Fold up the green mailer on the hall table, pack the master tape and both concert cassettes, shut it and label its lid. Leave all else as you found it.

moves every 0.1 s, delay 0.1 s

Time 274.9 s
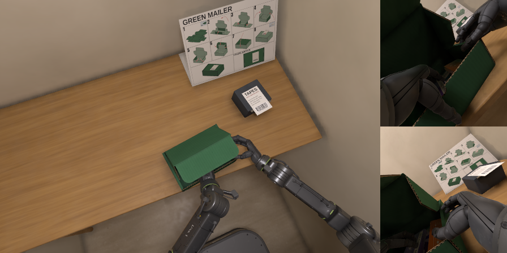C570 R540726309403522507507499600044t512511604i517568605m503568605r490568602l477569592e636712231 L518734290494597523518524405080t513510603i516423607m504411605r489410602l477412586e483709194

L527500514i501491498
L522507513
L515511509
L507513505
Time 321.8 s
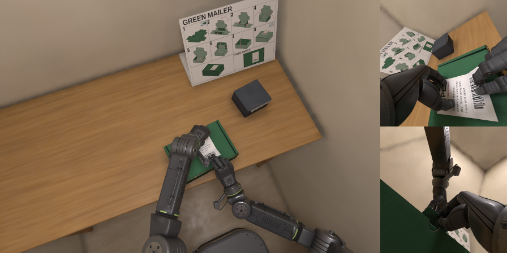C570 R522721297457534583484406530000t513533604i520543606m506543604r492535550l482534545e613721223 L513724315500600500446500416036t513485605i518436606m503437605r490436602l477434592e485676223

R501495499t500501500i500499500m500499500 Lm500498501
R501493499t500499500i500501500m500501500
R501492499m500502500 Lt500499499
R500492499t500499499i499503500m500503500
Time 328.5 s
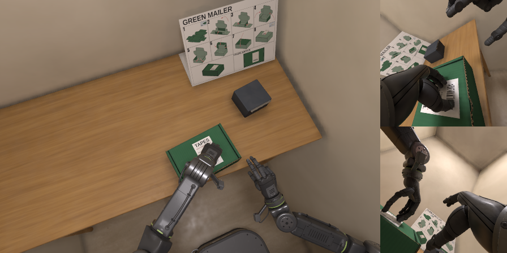C570 R554710287455534583483406530081t512490603i520589604m506590605r492534555l482533550e647713213 L523723297500600501448500415036t512485605i518436605m504436606r490436602l477434592e473682213

hold
hold
hold
Lt501500499
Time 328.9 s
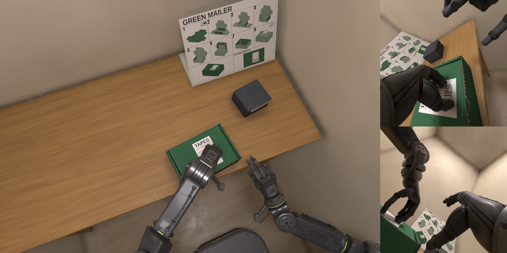C570 R554710287455534583483406530081t512490603i520589604m506590605r492534555l482533550e646713213 L524724296500600501448501415036t512485605i518436605m503436605r490436602l477434592e473683213

Lt502500499
hold
hold
Lt500500501
Lt499500501
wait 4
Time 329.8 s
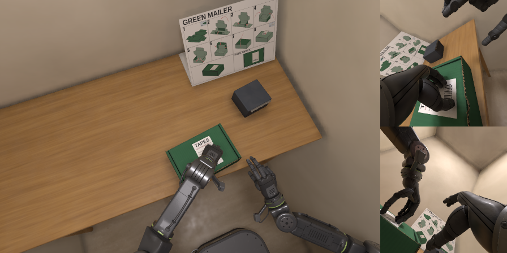C570 R554710287455534583483406530081t512490603i520589604m506590605r492534555l482533550e646713213 L524724296500600501448501415036t513485605i518437605m503437605r490436602l477434592e473683213

hold
L495483498t499503499i500497500m500496500r500497500l500497500
L488466496t499510499i500491500m501489500r500491500l500491500
L471460493t500515499i500486500m500484499r500487500l500488499
L455467488t500517500i500484500m500484500r500485500l500487496
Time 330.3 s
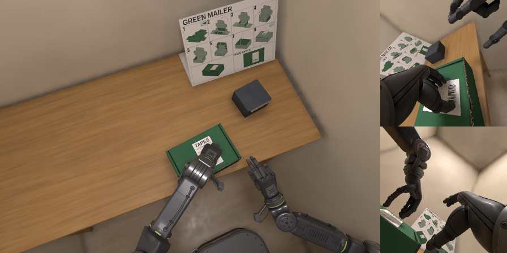C570 R554710287455534582483406530081t512490603i520589604m506590605r492534555l482533550e646713213 L521717296500600501448501415053t512493604i518428605m504427605r489428602l477425592e470680212

L443477485t500516499i500483499m500484500r500486500l500488495e466486477
L437483484t500511499r500487500e466487474
L435485484t500506499m500494500l499493496
L436486484
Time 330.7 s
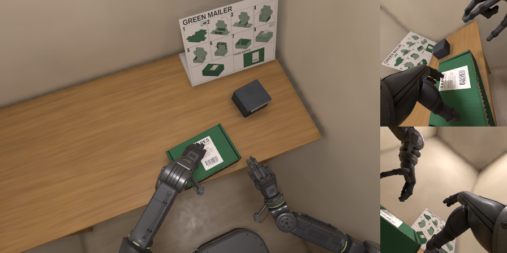C570 R554710287455534582483406530081t512490603i520589604m506590605r492534555l482533550e647713213 L505711292500600501448501415080t512509603i518411604m504411605r489412603l477415587e461677207

L436486484
L439487484
L455490488
hold
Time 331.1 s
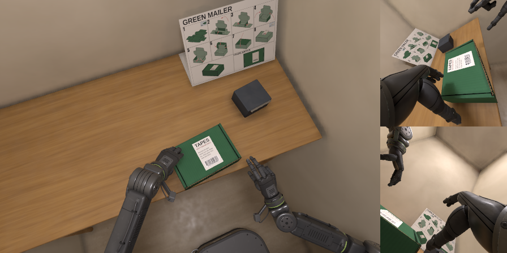C570 R554710287455534582483406530081t512490603i520589604m506590605r492534555l482533550e647713213 L483707287500600501448501415080t512510603i518411604m504410605r489410603l477415587e452673196

hold
hold
L500499499
hold
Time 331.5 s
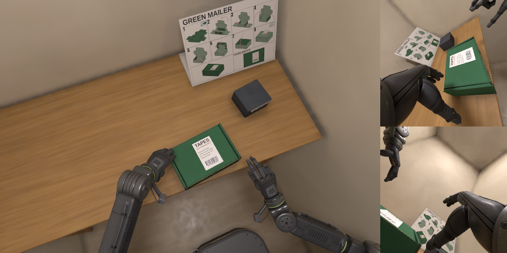C570 R554710287455534583483406530081t512490603i520589604m506590605r492534555l482533550e646714213 L481706286500600500448500415080t512510603i518411604m504410605r489410603l477415587e451673196

hold
hold
hold
hold
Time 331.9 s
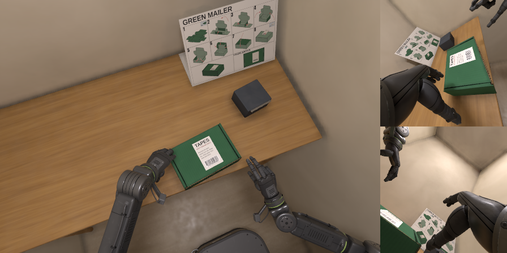C570 R554710287455534583483406530081t512490603i520589604m506590605r492534555l482533550e646714213 L480706286500600500448500415080t512510603i518411604m504410605r489410603l477414587e451673196

hold
hold
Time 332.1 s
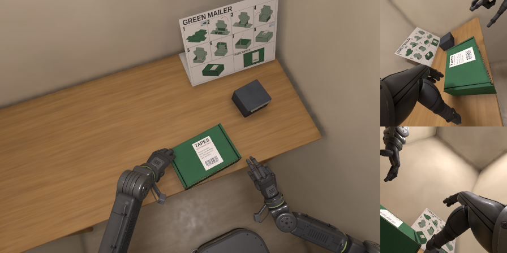C570 R554710287455534583483406530081t512490603i520589604m506590605r492534555l482533550e646714213 L480706286500600500448500415080t512510603i518411604m504410605r489410603l477414587e451673196

hold
Ll500498499
hold
hold
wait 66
done
